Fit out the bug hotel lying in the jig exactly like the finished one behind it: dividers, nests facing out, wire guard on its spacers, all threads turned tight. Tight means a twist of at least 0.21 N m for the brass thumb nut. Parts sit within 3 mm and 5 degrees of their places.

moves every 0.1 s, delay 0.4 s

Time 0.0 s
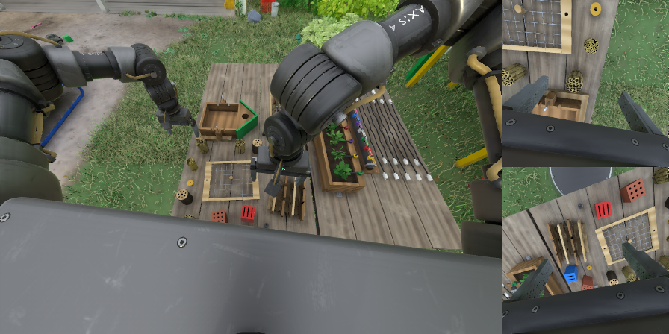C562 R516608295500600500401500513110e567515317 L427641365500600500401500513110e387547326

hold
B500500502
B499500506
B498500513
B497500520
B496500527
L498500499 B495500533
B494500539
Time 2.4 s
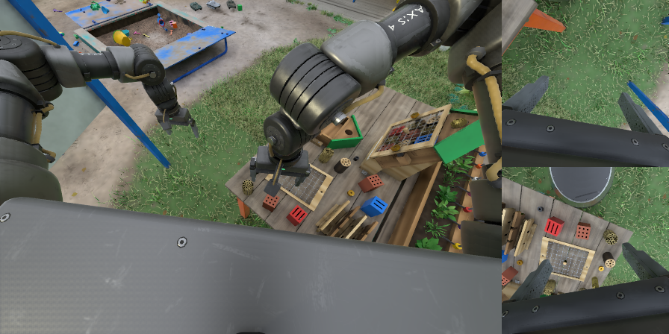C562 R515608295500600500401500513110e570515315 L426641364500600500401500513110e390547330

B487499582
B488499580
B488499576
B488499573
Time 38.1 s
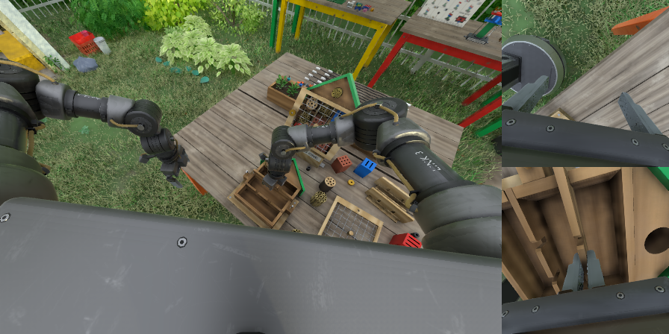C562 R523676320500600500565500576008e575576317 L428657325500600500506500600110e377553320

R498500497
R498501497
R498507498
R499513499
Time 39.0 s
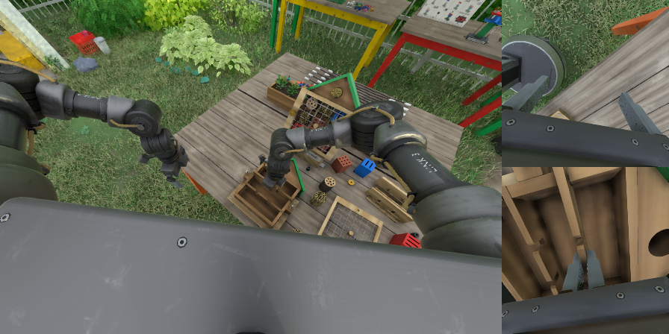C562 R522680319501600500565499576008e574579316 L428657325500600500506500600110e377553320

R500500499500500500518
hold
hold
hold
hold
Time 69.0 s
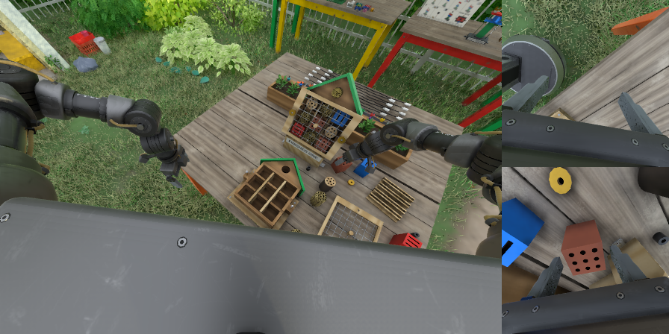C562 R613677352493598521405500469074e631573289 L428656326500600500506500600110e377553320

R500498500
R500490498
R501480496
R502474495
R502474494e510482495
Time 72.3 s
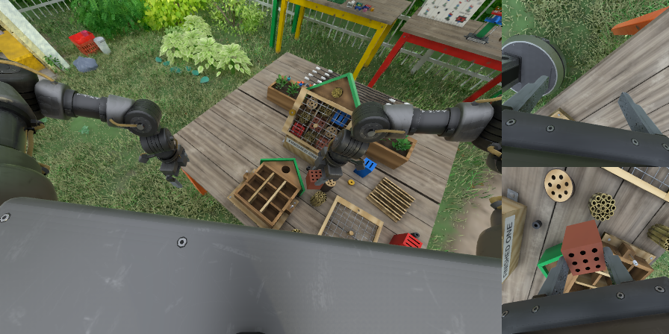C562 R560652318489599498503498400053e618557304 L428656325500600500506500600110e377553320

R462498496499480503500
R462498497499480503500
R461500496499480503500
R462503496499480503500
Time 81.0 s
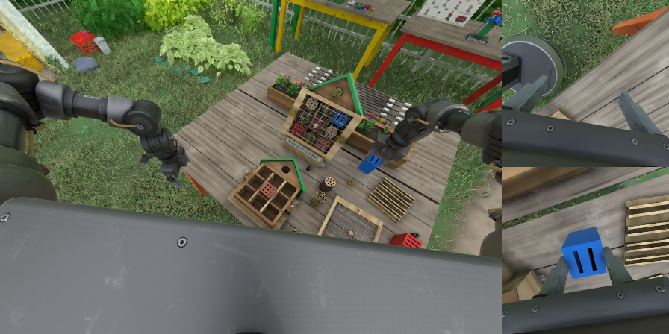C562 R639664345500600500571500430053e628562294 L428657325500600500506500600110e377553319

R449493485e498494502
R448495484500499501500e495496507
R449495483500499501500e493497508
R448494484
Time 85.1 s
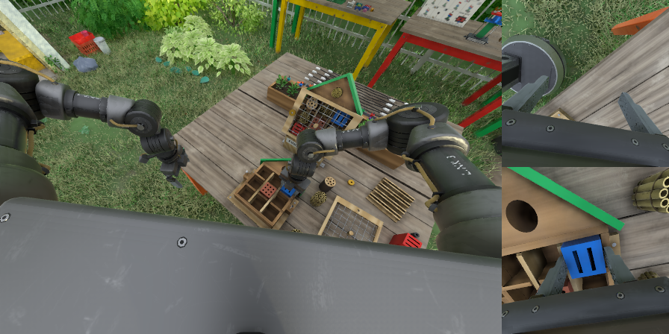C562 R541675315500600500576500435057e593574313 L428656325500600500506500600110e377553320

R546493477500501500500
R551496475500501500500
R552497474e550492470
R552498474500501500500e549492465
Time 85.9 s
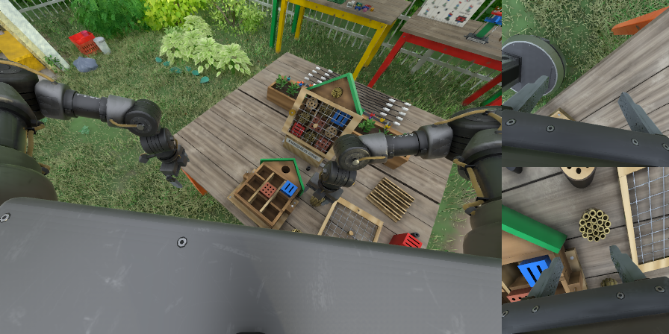C562 R566667302500600501574501433074e617568303 L428656326500600500506500600110e377553320

R552499474500501499500
R551499474
R552499474500501500500
R551498474500502500500
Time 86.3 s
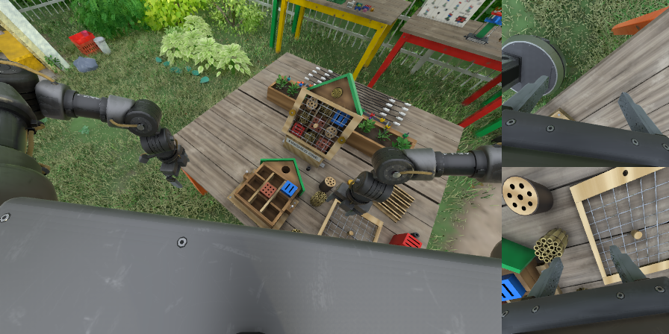C562 R588667291499600500573500432074e637565284 L428656326501600500506500600110e377553320

R551499474
R551499474
R552499474500501500500
R552499474
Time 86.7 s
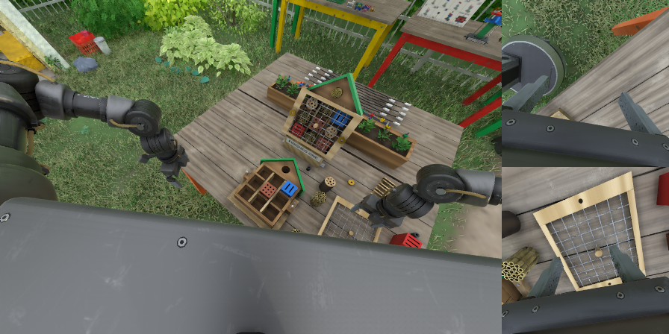C562 R610666280500600500572500431074e652561259 L428657325501600500506500600110e377553320

R552501474
R550503475500501499500
R542506480
R531508485
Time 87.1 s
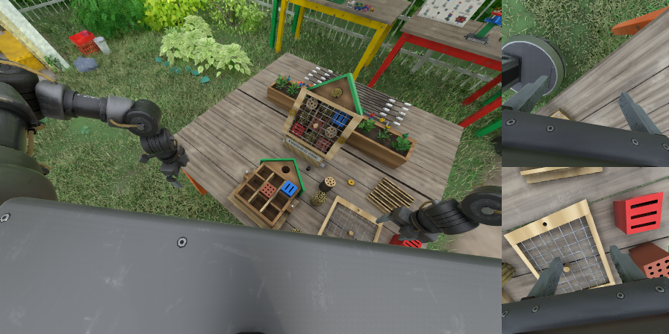C562 R633666268500600500571500430074e658555229 L428656326501600500506500600110e377553320

R517506492
hold
hold
hold
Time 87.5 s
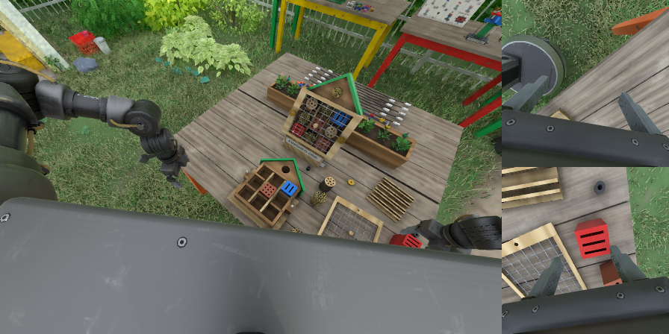C561 R651668260500600500571500429074e657552219 L428656326500600500506500600110e377553320

hold
R500510501
R500519502
R500522501
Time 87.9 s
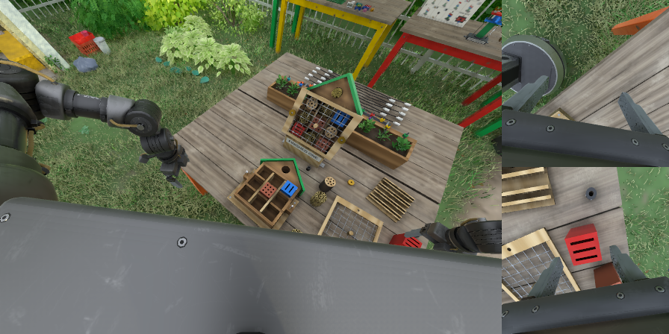C562 R652669259500600500571500429074e657552218 L428656326500600500506500600110e377553320

R500518501
R499510499
R500503500
hold
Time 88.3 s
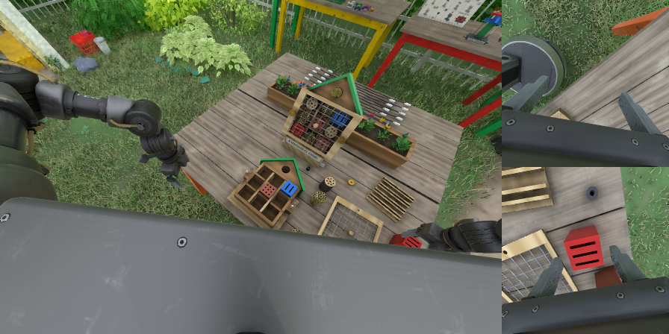C562 R652674259500600500571500429074e658554222 L428656326500600500506500600110e377553320

R500500500500500500472
hold
hold
hold
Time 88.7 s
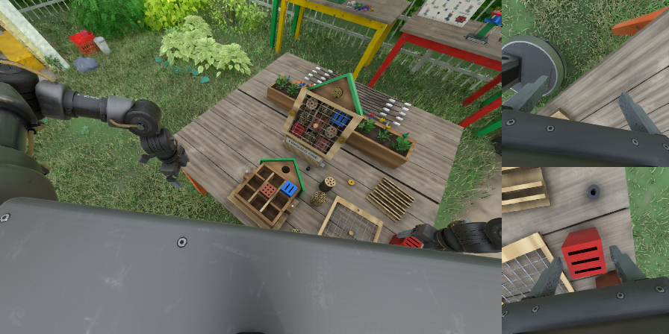C561 R652678259500600500570500429074e658556226 L428656326500600500506500600110e377553320

hold
hold
R499498500
R500490500500500500490
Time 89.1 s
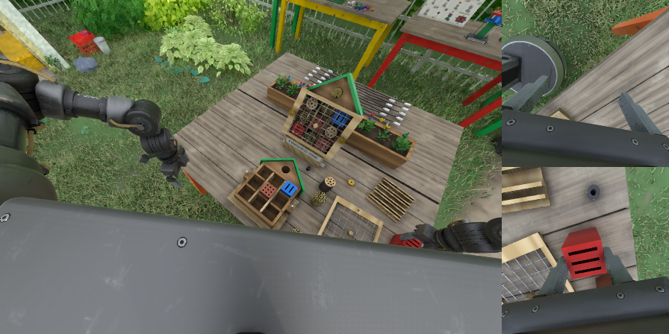C562 R652678259500600500570500429053e658556225 L428656326500600500506500600110e377553320

R500481500
R500476499
R499476500
R500485500
R500494500
hold
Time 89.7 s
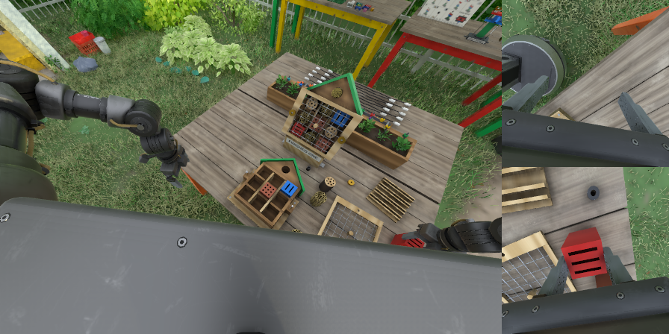C562 R652674259501600500570500429053e657554222 L428656325500600500506500600110e377553319

hold
hold
R485497507
R468493515
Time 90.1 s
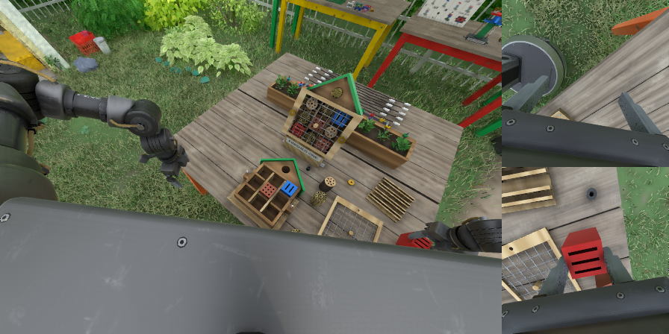C561 R652668259500600500570500429053e657552218 L428656326500600500506500600110e377553320

R456491522
R451490524500499500500
R449490525
R449490524
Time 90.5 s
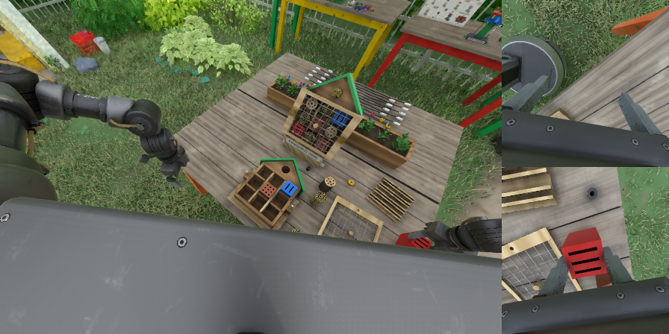C561 R650667260500600500570500429053e657552219 L428656326500600500506500600110e377553320

R449489525500499501500
R449489525e491509553
R449490525e487507559
R449490524
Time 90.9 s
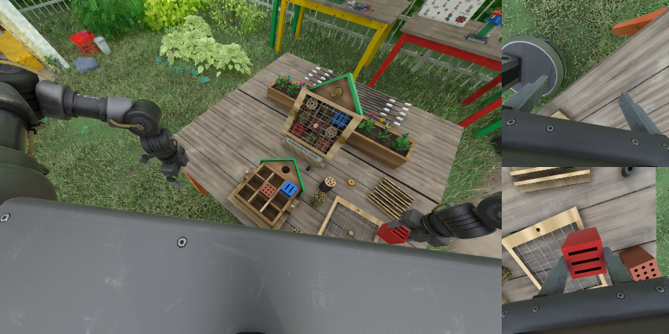C562 R629663270501600500571500430053e657556234 L428656325500600500506500600110e377553320

R448490523
R448490521500499500500
R448489520
R447489520e457499564
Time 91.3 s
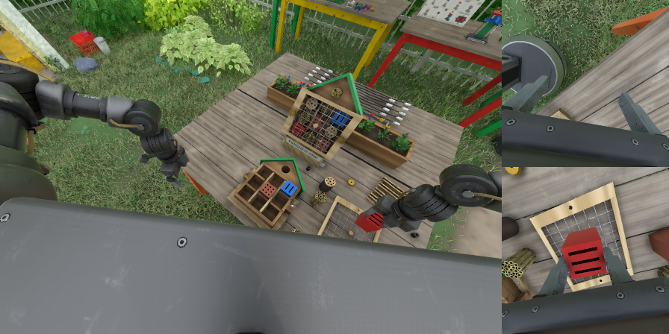C562 R610659280500600501572500430053e654559251 L428656326500600500506500600110e377553320

R446490519499499500500e451490565
R446490517e446487560
R445489516e443485554
R446489515e441481547
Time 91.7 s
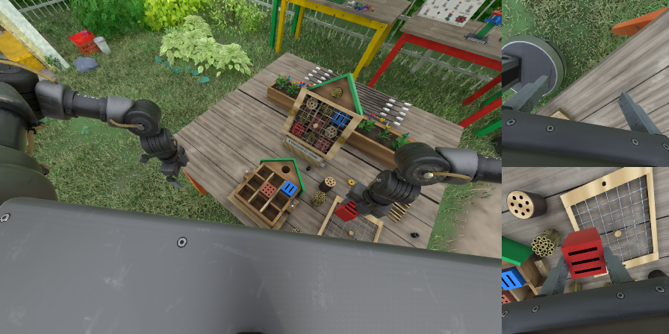C562 R586654290500600501572500431053e638561284 L428656326500600500506500600110e377553320

R446489514500499501500e440484538
R445489513
R445490511
R445490511e441492520
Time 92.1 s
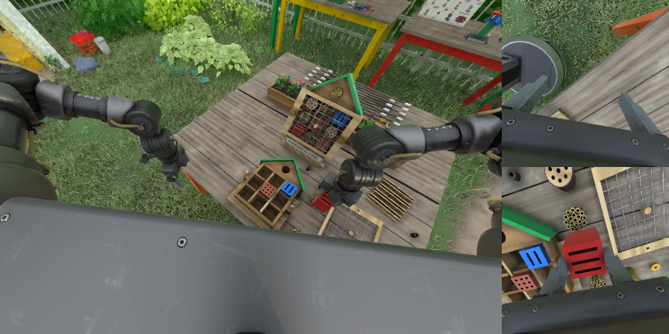C562 R563650297500600500573499432053e615555307 L428657325500600500506500600110e377553319

R444490510500499500500e438481519
R444489510e438479513
R445490510e445486508
R444492510
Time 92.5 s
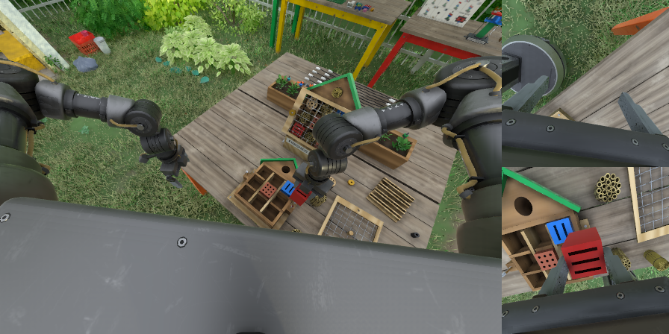C562 R544646302500600500574500432053e597552316 L428656325500600500506500600110e377553320

R445500510501499500500
R447509509
R454523508501499501500
R465535506500499501500
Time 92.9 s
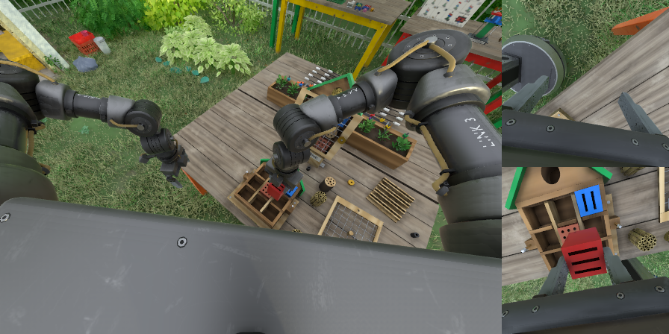C562 R521643306500600500574499433053e572546322 L428657325500600500506500600110e377554320

R480536504
R493529502
R500518501
hold
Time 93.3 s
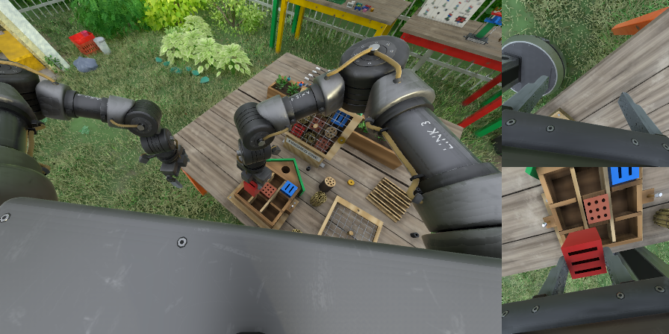C562 R497648311500600500575500434053e549553321 L428657326501600500506500600110e377554320

hold
hold
R500500500
hold
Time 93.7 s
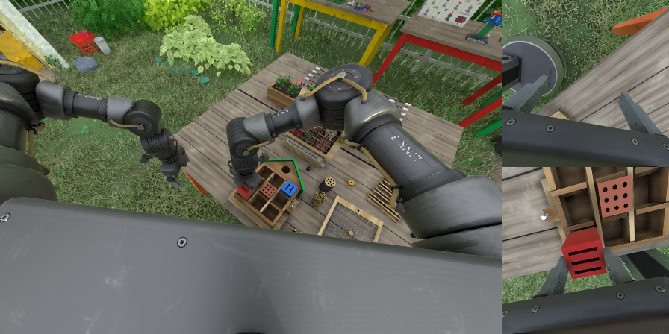C562 R493659312500600500575500434053e546560320 L428657325500600500506500600110e377554320

hold
R501501499
R501504499
R501513499
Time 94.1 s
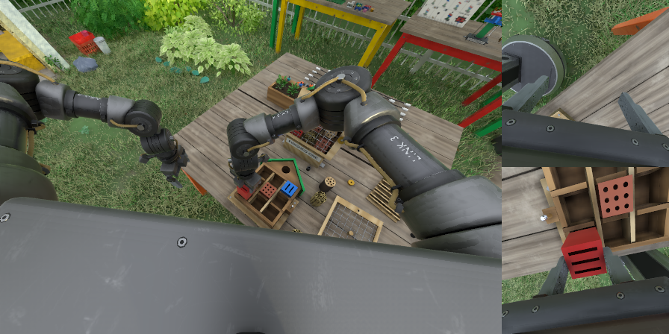C562 R493659312500600500575500434053e546560320 L428657325500600500506500600110e377554320

R500522500
R500528500
R500528500e501528494
R500525500e503531493
R501521500
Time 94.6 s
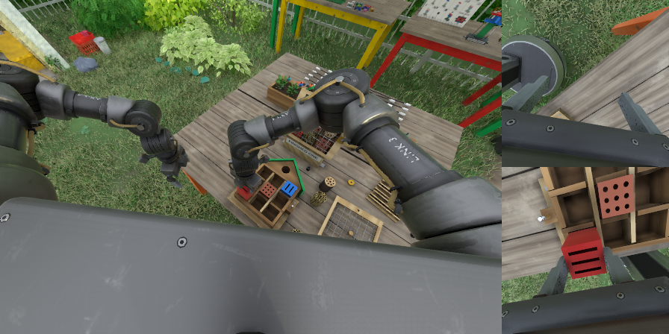C562 R494663311500600500575500434053e545564319 L428657326500600500506500600110e377554320

R500512500
hold
hold
hold
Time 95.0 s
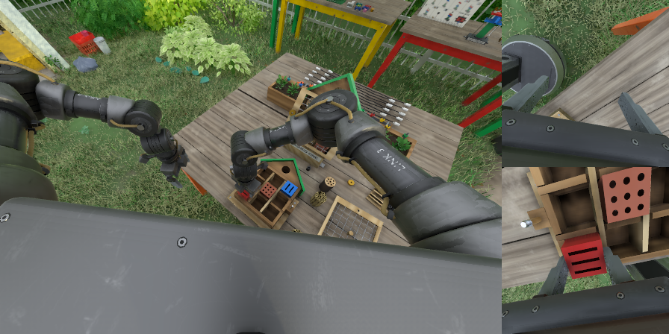C562 R494673311500600500575500434053e546573317 L428657325501600500506500600110e377554320

R500500500500500500510
R501500500500500500504
R501498500
R502485499
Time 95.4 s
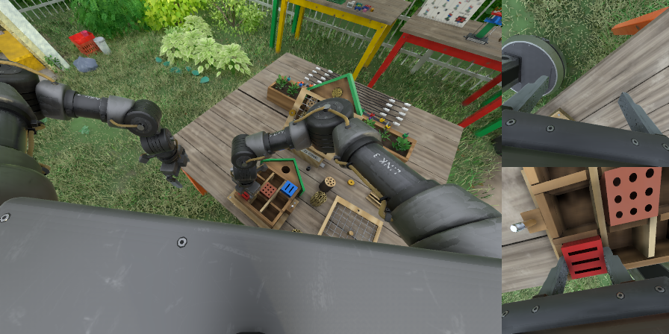C562 R494676311500600500575500434053e546576317 L428657326501600500506500600110e377554320

R506472497500499500500
R520469492
R535474486500498500517
R546483483500498500500
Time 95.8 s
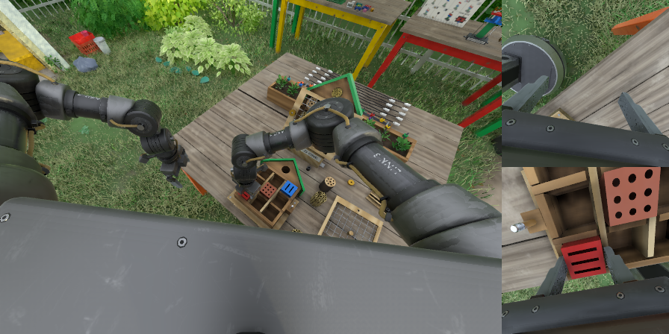C562 R494674311500600500575500434057e546574317 L428657325500600500506500600110e377554320

R550491481500498500500
R552497480499498500500e545497500
R552500480499498500500e545496498
R552501480500498500500e547499495
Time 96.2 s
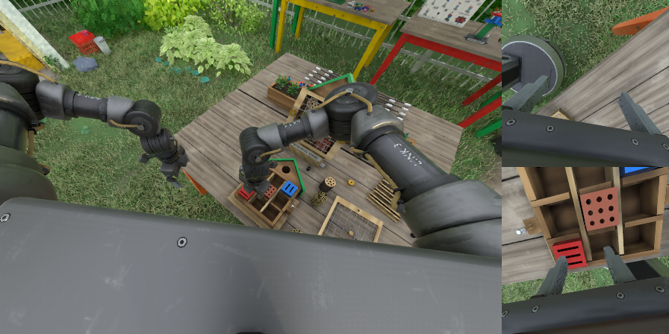C562 R504663307500600501577500436057e554568320 L428657326501600500506500600110e377554320

R552501480500498500500
R552502479499498499500
R552502479499498499500
R551502478500498500500
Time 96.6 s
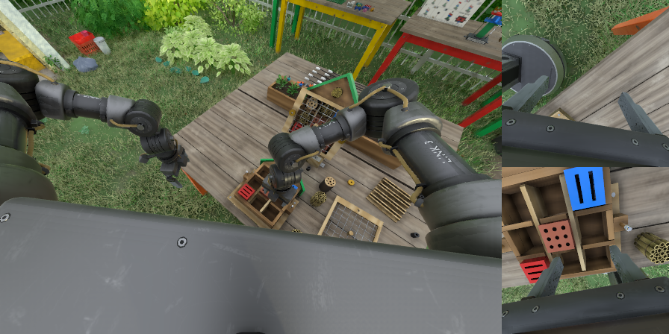C562 R525662299499600500579501438074e573566320 L428656325501600500506500600110e377553320

R551502477500498500500
R550502476500498500500e553500472
R550501475500498500500
R549501474500498499500
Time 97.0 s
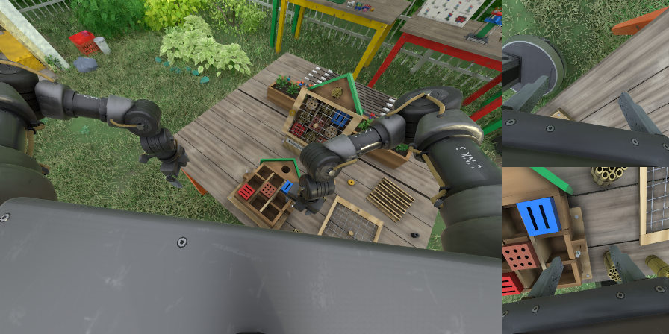C562 R549663289500600500580500441074e599568313 L428656325501600500506500600110e377553319

R548502472e561509445
R548502472500498500500
R549502471500498500500
R548501470500498500500
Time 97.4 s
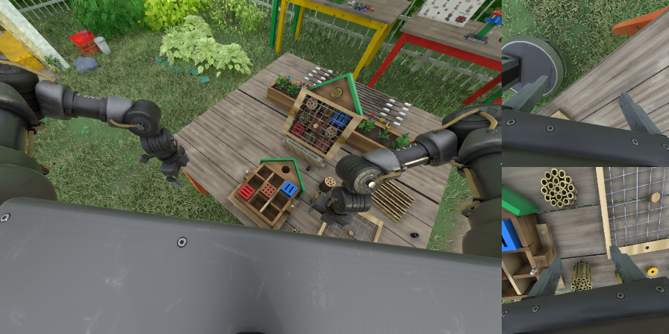C562 R567663281499600500582501443074e616568303 L428657325501600500506500600110e377553319

R546501469500498500500
R544501469500498500500
R545501467500498500500
R545501467500498500500
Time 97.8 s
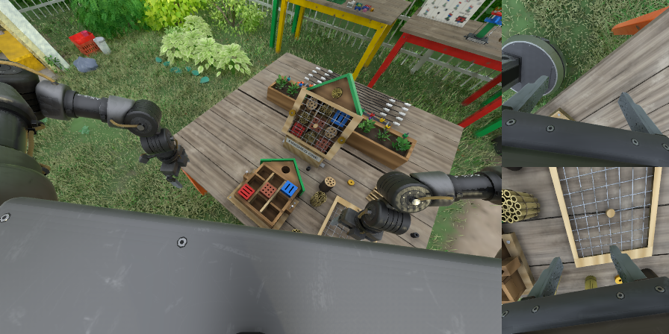C562 R587664269500600500583500445074e641569277 L428657326500600500506500600110e377554320

R545501466500498500500
R545502467500498500500
R544502467500498500500
R544504467500497500500e493478447
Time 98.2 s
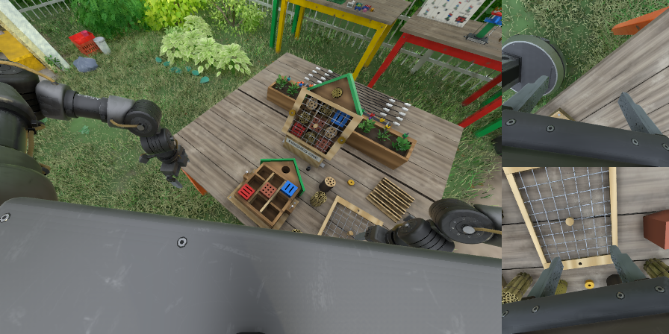C562 R605665256500600500585500447074e656562243 L428657325501600500506500600110e377554320

R543505468
R535508474501498500500
R526510480e498493493
R514507490500499499500
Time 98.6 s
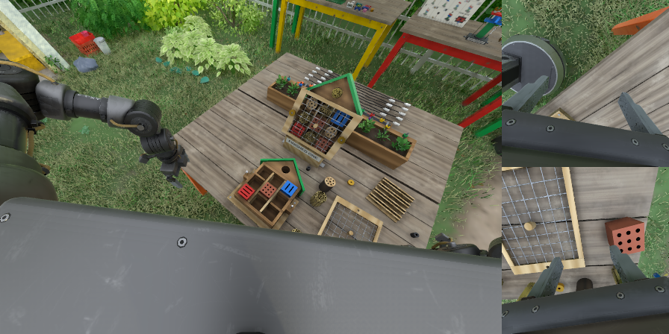C562 R624665242500600500586500449074e657552215 L428657326501600500506500600110e377554320

hold
R500500501
hold
hold
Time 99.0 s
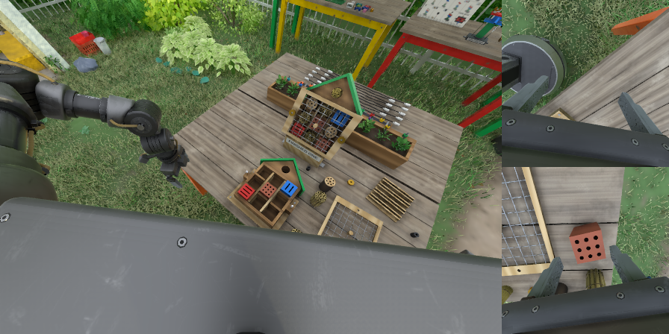C561 R637669232500600500587500452074e655546203 L428656326500600500506500600110e377554320

R499500502
R495501508500500501500
R488503518501501503500
R480504530501501505500
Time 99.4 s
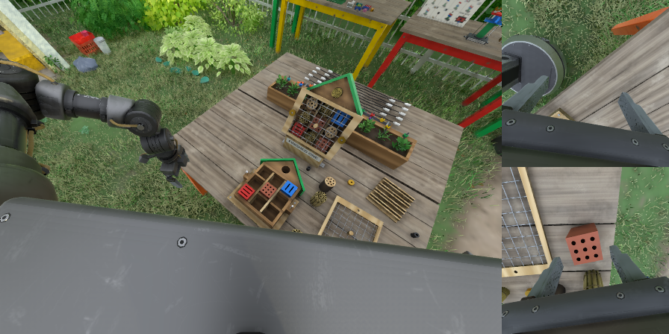C562 R638669231500600500588500452074e655545203 L428656326500600500506500600110e377553320

R472503541501501507500
R464501551500501508500
R459498556500500508500
R456492561499500507500e502517557
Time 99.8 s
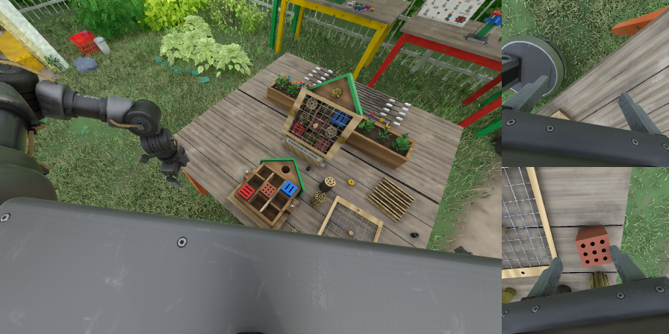C561 R634670236498600501587503451074e655547206 L428656326500600500506500600110e377553320

R456486562498499505500e497512567
R457480562498499503500e493505570
R459476557498499500500e488499570
R464472552498499498500e481493570
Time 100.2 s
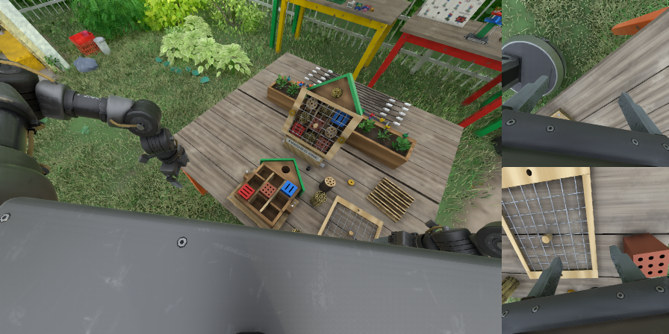C562 R619670258486599501586512451074e657555222 L428656326500600500506500600110e377553320

R469470547499498495500e480486565
R474469542500499493500e476481560
R479470536500500493500
R484473529501500493500
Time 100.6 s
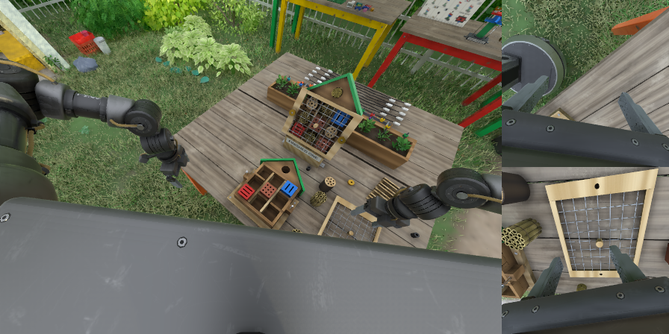C562 R602661282484599499586513451074e655557249 L428656325500600500506500600110e377553319

R489478522501500493500
R492483516502501494500
R495489510
hold
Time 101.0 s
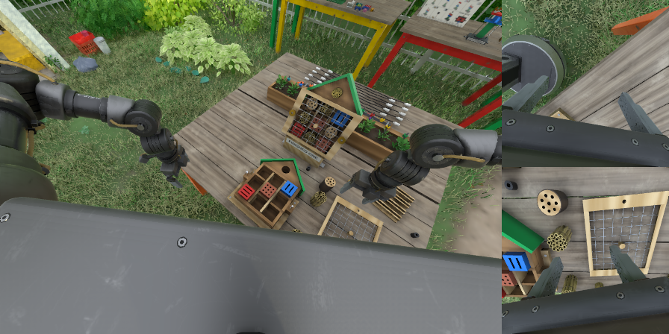C562 R592648300494600498588504452074e644549278 L428657325500600500506500600110e377554319

hold
hold
hold
R509504487
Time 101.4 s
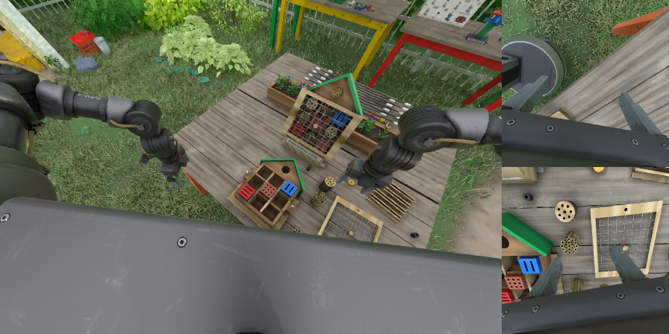C562 R589642305500600500587500451074e639545284 L428657325500600500506500600110e377554320

R517508474500500499500e515504479
R525512463e522507467
R528513458e526510457
R529514456e526511450
